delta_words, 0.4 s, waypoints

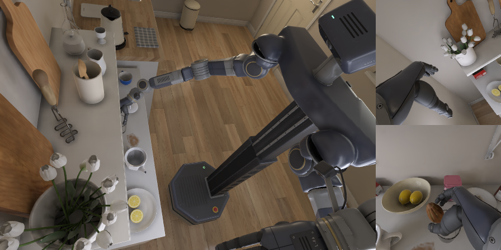R -139 961 590, -2 77 -64, -100 -2 1, 54, tips 15 11 125, 24 79 126, 6 80 125, -10 41 57, -22 41 51. L 224 424 17, -25 97 -6, 94 26 22, 96, tips 15 12 123, 21 -106 124, 4 -106 125, -13 -107 122, -28 -104 102. Camera 1930, 21 82 53, 97 -25 0

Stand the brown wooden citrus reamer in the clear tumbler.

R up 3 away 2 tipaway 0 open 42t500477498i499526498m500526500r500499506l501499507 L right 0
